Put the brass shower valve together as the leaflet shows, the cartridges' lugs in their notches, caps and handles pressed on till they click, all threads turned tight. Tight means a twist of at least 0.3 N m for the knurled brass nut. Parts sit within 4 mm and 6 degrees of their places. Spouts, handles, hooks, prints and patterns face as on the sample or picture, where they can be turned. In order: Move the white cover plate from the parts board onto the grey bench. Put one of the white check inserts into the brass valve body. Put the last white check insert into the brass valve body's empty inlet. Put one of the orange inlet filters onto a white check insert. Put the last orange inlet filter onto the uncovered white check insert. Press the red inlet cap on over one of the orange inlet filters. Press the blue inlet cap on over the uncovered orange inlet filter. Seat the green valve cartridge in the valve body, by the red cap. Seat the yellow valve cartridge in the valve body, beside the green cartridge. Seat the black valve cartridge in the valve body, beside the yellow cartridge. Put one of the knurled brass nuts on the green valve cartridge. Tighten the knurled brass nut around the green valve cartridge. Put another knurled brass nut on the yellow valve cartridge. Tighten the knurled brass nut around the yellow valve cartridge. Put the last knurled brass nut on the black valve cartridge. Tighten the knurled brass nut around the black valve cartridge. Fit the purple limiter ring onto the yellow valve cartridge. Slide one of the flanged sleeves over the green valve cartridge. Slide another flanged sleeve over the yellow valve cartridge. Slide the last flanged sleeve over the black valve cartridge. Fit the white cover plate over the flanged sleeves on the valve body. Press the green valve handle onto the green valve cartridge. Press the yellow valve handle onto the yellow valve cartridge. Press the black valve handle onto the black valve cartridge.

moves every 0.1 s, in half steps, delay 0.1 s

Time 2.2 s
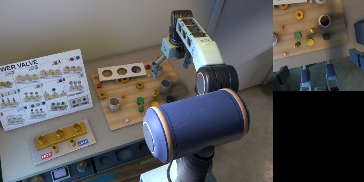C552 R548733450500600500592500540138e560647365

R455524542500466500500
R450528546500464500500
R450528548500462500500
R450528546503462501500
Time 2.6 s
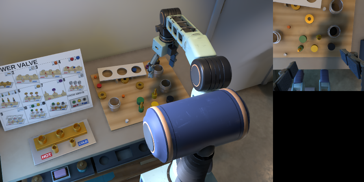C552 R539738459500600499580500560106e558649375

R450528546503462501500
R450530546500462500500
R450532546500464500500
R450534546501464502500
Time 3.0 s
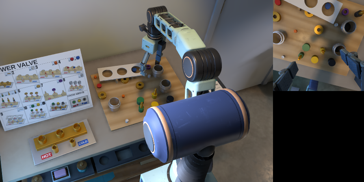C552 R528744469501600499559500581106e554654388

R447536550503464501500
R441544556503464501500
R433548559501464502500
R436550560500464500500
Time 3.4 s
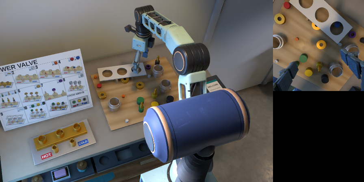C552 R516752480500600500535500594106e549663402

R435552559503462501500
R438556555503462501500
R446560552503464501500
R456570541503464501500
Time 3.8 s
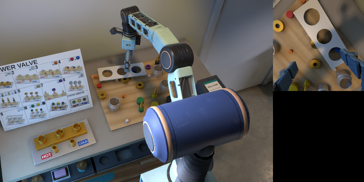C552 R503763493500600499507501600106e541678416

R470574527503464501500
R486560514503472501500
R496542506503482501500
R498522501
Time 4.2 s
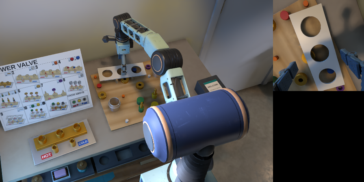C552 R496778499500600500482500598106e537691424

hold
R500498500500500500500
hold
hold
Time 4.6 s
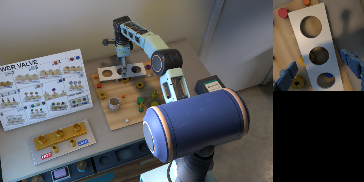C552 R496781500500600500478500598106e537692424

R503510501
R503520501
R503528501
R501530502
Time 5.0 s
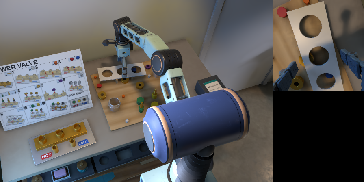C552 R496783500500600500478500598106e537693425

R501524502
R500516500
hold
hold
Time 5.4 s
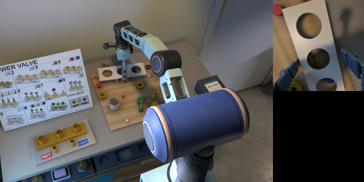C552 R496788500500600500478500598106e537694426

hold
R500500500500500500474
hold
hold
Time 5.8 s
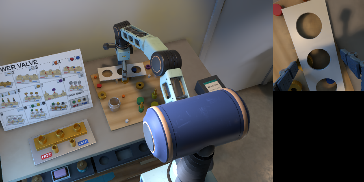C552 R496788500500600500478500598102e537694426

hold
hold
hold
hold
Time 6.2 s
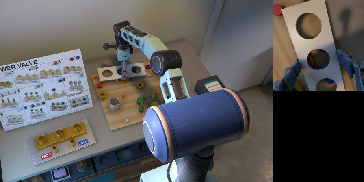C552 R496788500500600500478500598089e537694426

hold
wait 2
R500484500500504500500
R503464501500508500500
R512442504500520500500
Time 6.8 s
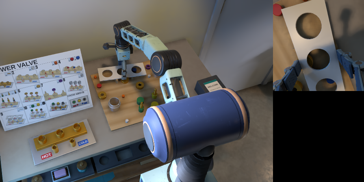C552 R496787500500600500480500598089e537694425

R526430505500532500500
R548436511500536500500
R566452514500536500500
R586470519498538501500
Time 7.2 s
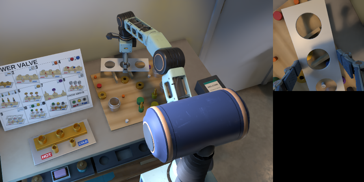C552 R501774501500600501500499600089e539688423

R600482522497536499500
R606490522500536500500
R606492522500536500500
R609494523499538498500
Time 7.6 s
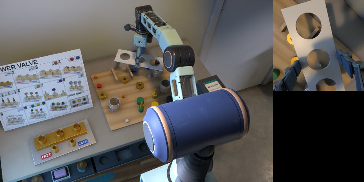C552 R522769505500600500527500596089e548685423

R605498524499536498500
R607500524501536497500
R606500522502534499500
R606506522500532500500
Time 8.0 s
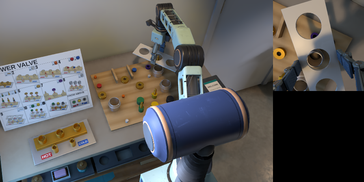C552 R545768510500600500553500585089e557685424

R605510524500532500500
R607516524499534498500
R602522521501536497500
R583540518502536499500
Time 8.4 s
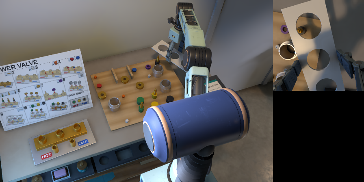C552 R568770515500600499572500569089e566692428

R566558514502536499500
R545578510500536500500
R526586507500534500500
R510570503502524499500
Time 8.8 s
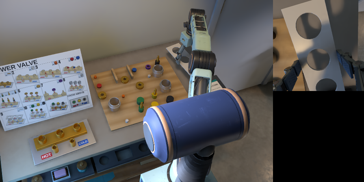C552 R583783518500600499588500547089e572701432

R502544499501514497500
R497520499
R498506501500502500500
R500498500
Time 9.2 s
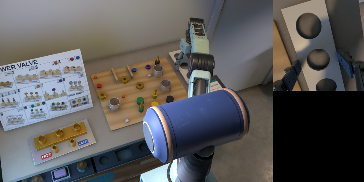C552 R584794518501600500594499535089e572705434

hold
R500500500
R500504500
R500506500
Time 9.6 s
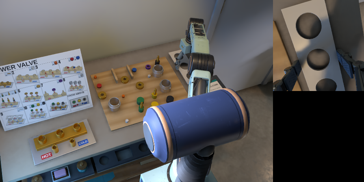C552 R584794518501600500594500535089e572704434

R500508500
R500508500501500502500
R500508500
R500508500
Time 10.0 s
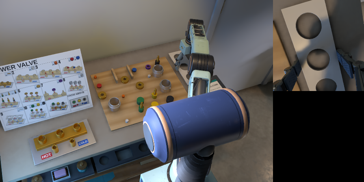C552 R584796518500600500594500535089e573705434

R500510500
R500508500
R500500500
hold
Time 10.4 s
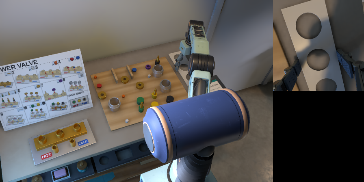C552 R584797518500600500594500535089e573706434

hold
hold
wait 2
R500500500498500501512
hold
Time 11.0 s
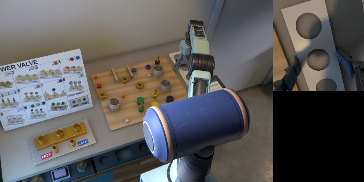C552 R584797518500600500594500535089e573706434

R500500500
hold
R500496500500498500500
R500482500500492500500
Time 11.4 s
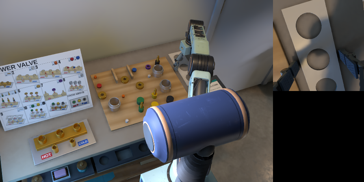C552 R584797518500600499594501535101e573706434

R500464500500486500500
R499442498500476500500
R495428498502466499460
R485432495500464500460
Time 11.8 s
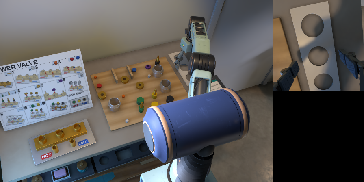C552 R584789518500600499589501545101e573703433

R475442491500462500460
R464456485500462500460
R450464479500462500460
R438476475500462500468
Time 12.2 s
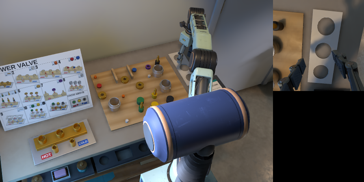C552 R579776516500600500573500568063e571695429

R433488473498462501500
R427492469498462501500
R430496470500464500500
R436498474500464500500
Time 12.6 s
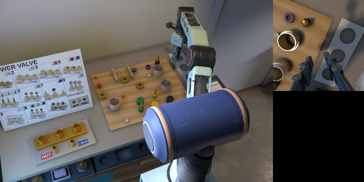C552 R565773510500600500551500586031e566686424

R443500478500464500500
R449502480500464500500
R446502479500462500500
R448504478498464501500
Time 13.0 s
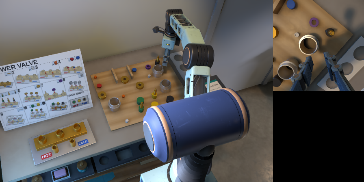C552 R552773505500600500525500597031e562680421

R449506480498464501500
R449506480500462500500
R450508479501462502500
R458514482501464502500
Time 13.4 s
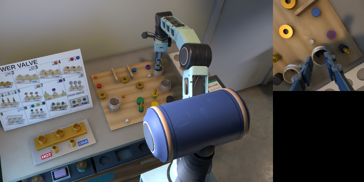C552 R540774501500600500497500600031e559678419

R469522489500464500500
R480528493500468500500
R492528497500476500500
R499516498498488501500
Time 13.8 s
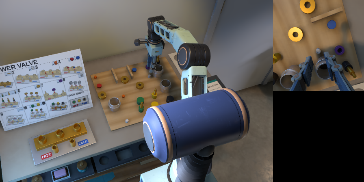C552 R533778498500600500470500595031e558678419

R499506498
hold
R500500500
R501504502
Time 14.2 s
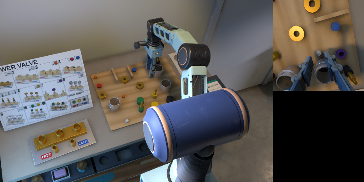C552 R533780498500600500465500594031e559679420

R500518500
R500532500502500499500
R500544500
R501546502
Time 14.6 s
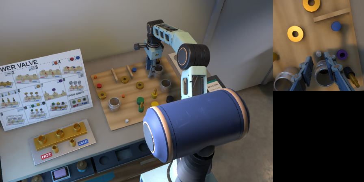C552 R533784498500600500465500594031e558681421

R500534500
R500520500
hold
hold
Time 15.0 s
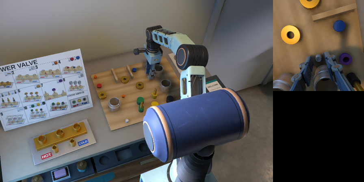C552 R533791498500600500465500594031e558683423

R500500500500500500479
hold
hold
hold
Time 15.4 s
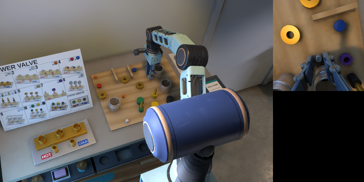C552 R533792498500600500465500594018e558683423

hold
hold
R500484500
R499464498
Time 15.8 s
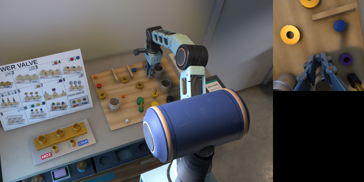C552 R533792498500600500465500594014e558683423

R489434489
R477418475
R458428455
R438448439
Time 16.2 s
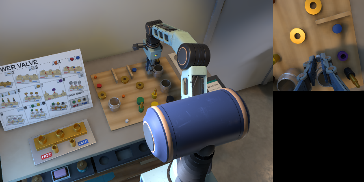C552 R531779495500600501465499594014e558677418

R429472427
R425486421
R425492421
R425492421
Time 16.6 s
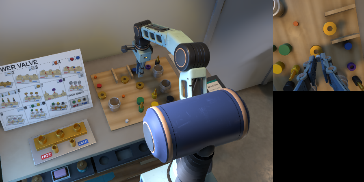C552 R516772481500600501465499594014e553668408

R425494421
R425494422
R425494421
R425496421
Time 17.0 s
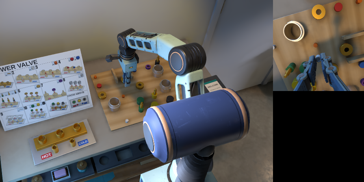C552 R500770463500600501465499594014e547662400

R425498421
R425498421
R425498422
R425500421
